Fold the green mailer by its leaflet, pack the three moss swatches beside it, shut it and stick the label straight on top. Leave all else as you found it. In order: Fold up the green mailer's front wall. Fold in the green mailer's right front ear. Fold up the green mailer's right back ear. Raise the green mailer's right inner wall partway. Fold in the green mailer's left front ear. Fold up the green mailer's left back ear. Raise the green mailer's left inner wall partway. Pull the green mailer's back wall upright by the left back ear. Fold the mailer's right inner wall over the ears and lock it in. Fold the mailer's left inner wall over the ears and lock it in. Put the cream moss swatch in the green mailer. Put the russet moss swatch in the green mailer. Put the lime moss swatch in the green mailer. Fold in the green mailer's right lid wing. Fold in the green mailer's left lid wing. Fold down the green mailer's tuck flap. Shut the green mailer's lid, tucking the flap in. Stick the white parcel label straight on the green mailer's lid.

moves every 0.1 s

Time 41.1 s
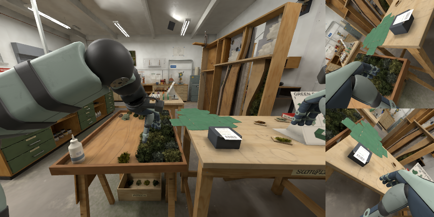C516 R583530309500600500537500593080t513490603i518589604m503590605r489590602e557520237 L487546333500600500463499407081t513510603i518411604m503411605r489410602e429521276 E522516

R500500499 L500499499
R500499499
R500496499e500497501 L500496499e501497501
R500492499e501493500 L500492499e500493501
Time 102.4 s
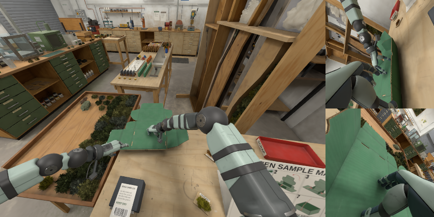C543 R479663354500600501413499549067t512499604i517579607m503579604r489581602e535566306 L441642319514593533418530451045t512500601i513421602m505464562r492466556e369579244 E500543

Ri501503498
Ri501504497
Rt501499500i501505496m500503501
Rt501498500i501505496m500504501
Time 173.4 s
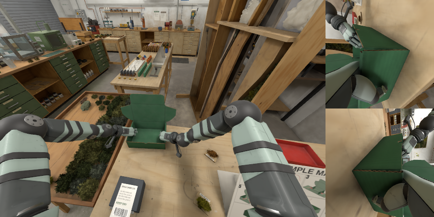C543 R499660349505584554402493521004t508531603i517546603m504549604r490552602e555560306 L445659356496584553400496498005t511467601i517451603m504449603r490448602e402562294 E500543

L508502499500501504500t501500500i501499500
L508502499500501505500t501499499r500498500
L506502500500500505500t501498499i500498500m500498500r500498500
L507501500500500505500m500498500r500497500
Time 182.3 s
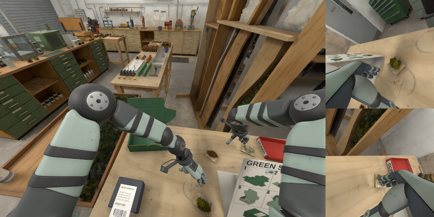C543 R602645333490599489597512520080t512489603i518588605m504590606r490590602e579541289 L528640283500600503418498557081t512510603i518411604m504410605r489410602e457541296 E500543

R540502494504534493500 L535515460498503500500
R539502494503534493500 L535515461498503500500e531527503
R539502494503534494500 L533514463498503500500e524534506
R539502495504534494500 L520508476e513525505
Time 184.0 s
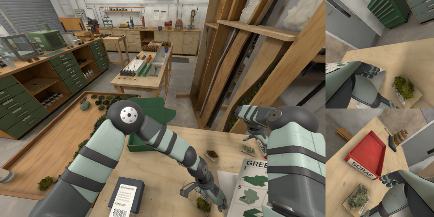C543 R628646331500600501586501449080t512489603i518588605m504590606r490590602e581558296 L543646266500600500420500561081t512510603i518411604m504410605r489410602e471554297 E500543

R500513498499501500500 L496515496e500518506
R501526498 L494531494e498537512
R501532499 L494536495e497544512
R500528499 L495531497e496540509
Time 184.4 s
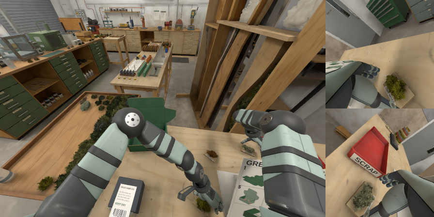C543 R628655330499600500585500448080t512489603i518588605m504590606r490590602e581565298 L541656265500600500420500561081t512510603i518411604m504410605r489410602e470565300 E500543

R499516498 L497519496e497526505
R499504498
hold
R499498498
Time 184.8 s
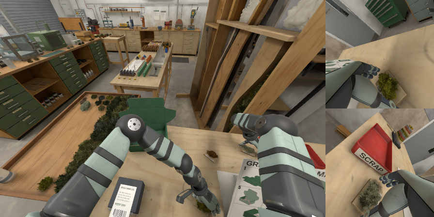C543 R628660330500600500585500448080t512489603i518588605m504590606r490590602e581569299 L541661264500600500420500561081t512510603i518411604m504410605r489410602e469572302 E500543

hold
hold
hold
R498498499
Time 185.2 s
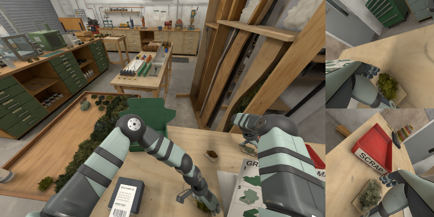C543 R628660330499600500585500448080t512489603i518588605m504590606r490590602e581569298 L541661264500600500420500561081t512510603i518411604m504410605r489410602e469572301 E500543

hold
hold
hold
R499500499
R499502499
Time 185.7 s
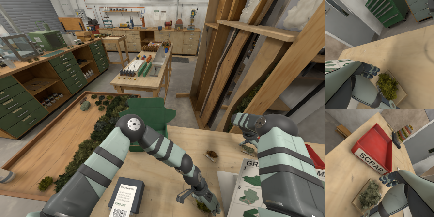C543 R628660330500600500585500448080t512489603i518588605m504590606r490590602e581569299 L541661264500600500420500561081t512510603i518411604m504410605r489410602e469572302 E500543

R499504498
R499505498
R499505498
R499505498
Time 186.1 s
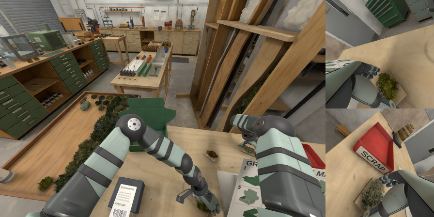C543 R628663330499600500586500448080t512489603i518588605m504590606r490590602e580571299 L541661264500600500420500561081t512510603i518411604m504410605r489410602e469572302 E500543

R499504499
R499504499
R499505499
R499505498
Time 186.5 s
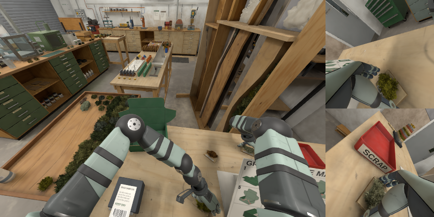C543 R628665331500600500585500448080t512489603i518588605m503590605r490590602e580573299 L541661264500600500420500561081t512510603i518411604m504410605r489410602e469572302 E500543

R499498498
hold
Rm499499500
hold
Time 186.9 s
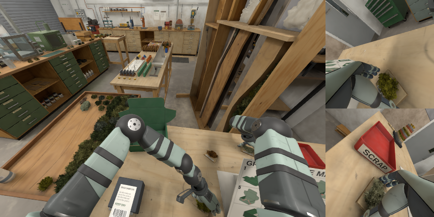C543 R628664330500600499586500448080t512489603i518588605m504590605r490590602e580573299 L541661264500600500420500561081t512510603i518411604m504410605r489410602e469572301 E500543

hold
hold
Rt500508502i500497501m500497500r500497500
Rt500510502i500495501m500495500r500495500
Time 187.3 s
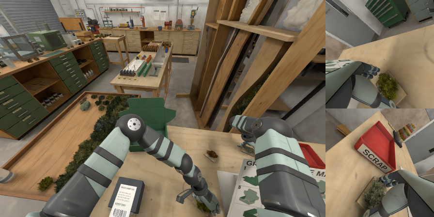C543 R628664330500600500586500448080t512491603i518587605m503589605r490589602e580573299 L541661264500600500420500561081t512510603i518411604m504410605r489410602e469572302 E500543

Rm500495500
Rt500505500i500498500m500495500r500496500
Rt500498500i500505499m500495500r500496500
Rm500495500r500496500
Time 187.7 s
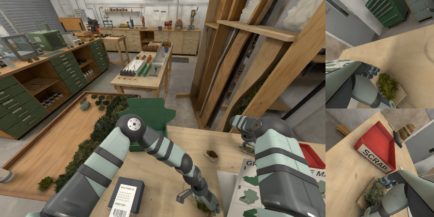C543 R628664330500600500585500448072t512497605i518582606m503582605r490583602e580572299 L541661264500600500420500561081t512510603i518411604m504410605r489410602e469572302 E500543

Rm500495500r500496500
Rm500495500r500496500
Rt500499500m500495500r500496500
Rt500503501i500501500m500499500r500499500
Rt500509502i500498501
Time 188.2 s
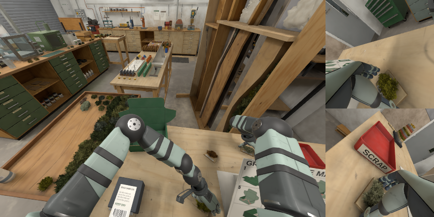C543 R628664330499600500585500448075t513494604i518585605m503577605r490578602e580573299 L541661264500600500420500561081t512510603i518411604m504410605r489410602e469572302 E500543

Rt500515502i500495501m500499500
R499496498t500512502r500499500
R499490498t500509501m500495500r500497500
R499480498
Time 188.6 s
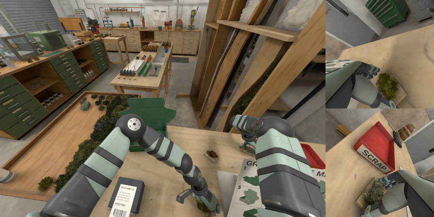C543 R628663330499600500586500448069t513498606i517581607m503579605r490579602e581571299 L541661264500600500420500561081t512510603i518411604m504410605r489410602e469572301 E500543

R499468499t499508501
R498457499i500501500r500497500
R498450498
R498457498
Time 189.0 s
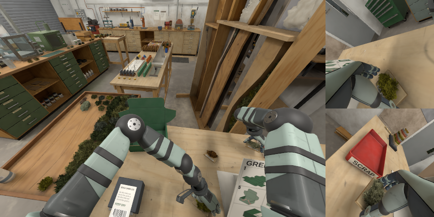C543 R628647330500600500586500448069t513498605i517581607m503579605r489578602e581559296 L541661264500600500420500561081t512510603i518411604m504410605r489410602e469572301 E500543

R499476498t498509501i500499500
Rm501496500
Rm501495500
Rr501496500
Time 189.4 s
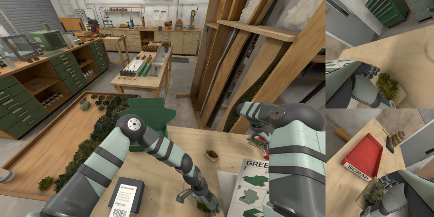C543 R628641330500600500586500448069t513498605i517581607m503579605r489579602e581555295 L541661264500600500420500561081t512510603i518411604m504410605r489410602e469572302 E500543

hold
Ri500498501
R498498498
hold
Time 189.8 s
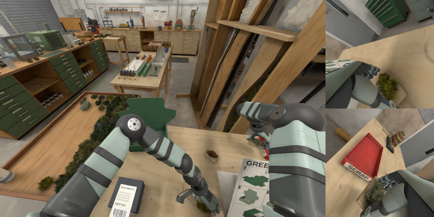C543 R628641330500600500586500448069t512499605i517581607m504579605r490576602e581555295 L541661264500600500420500561081t512510603i518411604m504410605r489410602e469572302 E500543

Rm500494500r500499500
hold
hold
L499500499
L499503499
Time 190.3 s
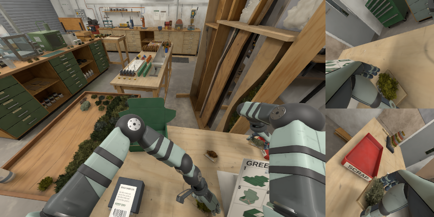C543 R628641330500600500586500448069t512499605i517581607m503579606r490576602e581555295 L541662264500600500420500561081t512510603i518411604m504410605r489410602e469572302 E500543

L499505499
L499506499
Rt500508501r499500501 L499505499
L499505499
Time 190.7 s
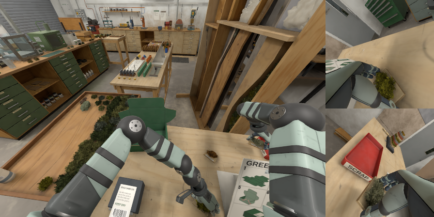C543 R628641330500600500586500448069t512499605i517581607m503579606r490577602e581555295 L541664264500600500420500561081t512510603i518411604m504410605r489410602e470573301 E500543

L499505499
Rr500498500 L498506499e499508501
L498499499e500499500
hold
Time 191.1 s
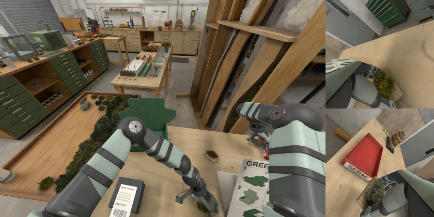C543 R628641330500600500586500448069t512499605i517581607m503579606r489576602e581555295 L541664264501600500420501561081t512510603i518411604m503410605r489410602e470575302 E500543

hold
hold
hold
hold
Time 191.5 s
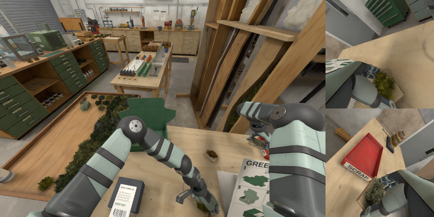C543 R628641330500600500586500448069t512499605i517581607m503579606r489576602e581555295 L541664264500600500420500561081t512510603i518411604m504410605r489410602e470574301 E500543

Lt500497501i500503501m500504500r500504500
Lt500496501i500505501m500505500r500505500
Lm500505500r500505500
L499499499t500495500i500505500m500505500r500505500
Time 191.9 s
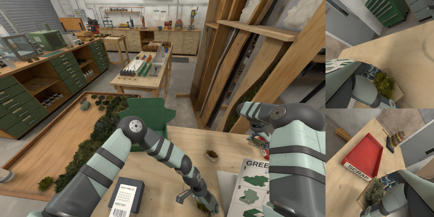C543 R628641330500600500586500448069t512499605i517581607m503579606r489576602e581555295 L541664264500600500420500561079t512506604i518416605m504415605r489415602e470574301 E500543

Lt500494500i500505500m500505500r500505500
Lt500495500i500505500m500506500r500505500
Lt500494500i500505500m500505500r500505500
Lt500499500i500499500m500505500r500505500
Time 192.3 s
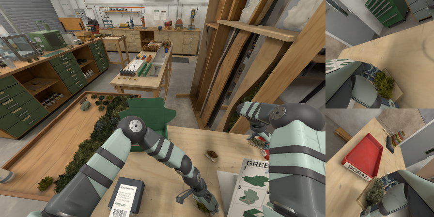C543 R628641330500600500586500448069t512499605i517581607m503579606r489576602e581555295 L541664264500600500420500561069t513502604i518421605m504421605r489421602e470574301 E500543

Lt500496500i500501500m500501500r500505500
Lt500491501i500504500m500501500r500501500
Lt500486501i500507501m500502500r500501500
Lt499485501m500503500
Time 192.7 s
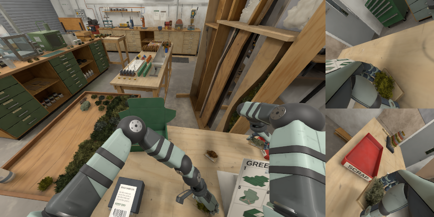C543 R628641330500600500586500448069t512499605i517581607m503579606r489576602e581555295 L541664264500600500420500561068t513501604i518421605m504421605r489421602e470574301 E500543

L499496499t499485501i500508501m500504500
L499490499m500505500
L499479499
L499467499r501503500
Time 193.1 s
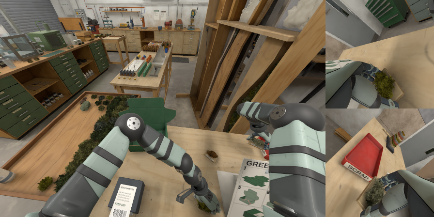C543 R628641330500600500586500448069t512499605i517581607m503579606r489576602e581555295 L541658264500600500421500561068t513501604i518421605m503421605r489421602e469570301 E500543

L500456499
L500450498
L499459498e491476497
L499479499
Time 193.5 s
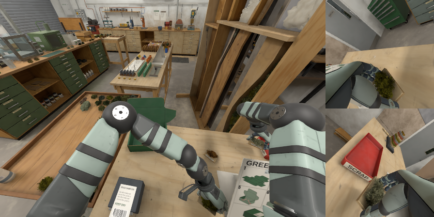C543 R628641330500600500586500448069t512499605i517581607m503579606r489576602e581555295 L541641264500600500421500561068t513501604i518421605m503421605r490421602e465557300 E500543

hold
hold
L499500499
R487498500500494500500 L492497508501499500500
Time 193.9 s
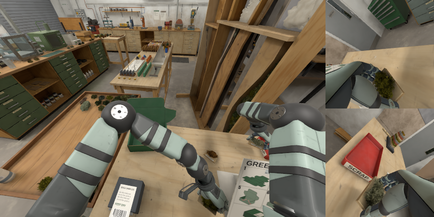C543 R628641330500600500586500449069t512499605i517581607m503579606r489576602e580555295 L541641264500600500420500561068t513501604i518421605m503421605r490421602e465557300 E500543

R466498503500484501500r501500500 L479493525502496501500
R449497505500476502500 L468490539502493502500
R444497506499474503500 L464489543502493502500
R444497506499474503500 L465489544503493502500
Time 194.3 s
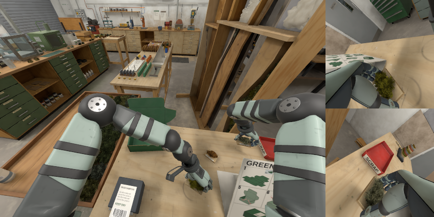C543 R608640333497600498598503480069t512499605i517581607m503579606r490576602e578545293 L529637281497600503415496553068t513501604i518421605m503421605r490421602e452552302 E500543

R446498506499474503500 L467489543503493502500e465490499
R447499506499474503500 L467489542503493502500e466492498
R447498506499474503500 L465489540503493502500e468492496
R446498507500474503500 L463490536503493503500e469492494
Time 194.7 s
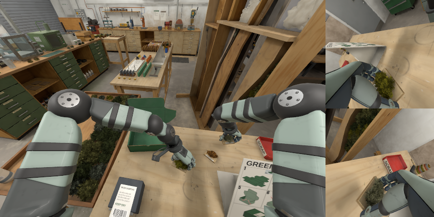C543 R586640335494600495598506518069t512499605i517581607m503579606r490576602e570539292 L515633299494600507411492544068t513501604i518421605m503421605r490421602e437548301 E500543

R445498507500473502500 L461491531503492502500
R446497506500474502500t501507500m499494499 L459491526503491502500
R446496505499474503500 L457491524503490502500
R448494503500474502500 L458491522502490502500
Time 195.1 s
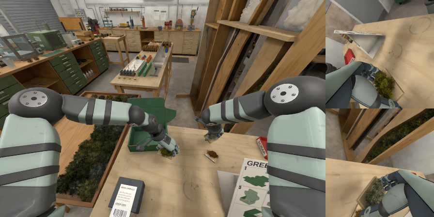C543 R564639338494599492584510554069t514499605i517581607m503579605r490576602e562535291 L498629311490599510406487531068t513501604i518421605m503421605r490421602e424544296 E500543

R450492502501475501500t499508501i500497501m500494500r500499500 L458491521502491502500
R452490501502476500500 L458492520503491502500
R452488500503476500500 L457494519503491502500
R452487498503476500500 L457498517502486501500e469505486
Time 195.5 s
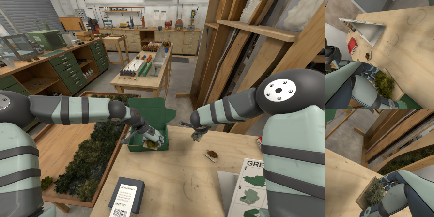C543 R543635339497600494560507580068t513498605i517580607m503578605r490575602e554530289 L480626320486598511403484517068t513501604i518421605m503421605r490421602e411542290 E500543

R453487498502476500500 L456502514500480498500
R453487499502475500500 L455506510499474495500
R453487499503476500500e490495496 L454507508499472495500
R453489499503476500500 L454509507499473495500
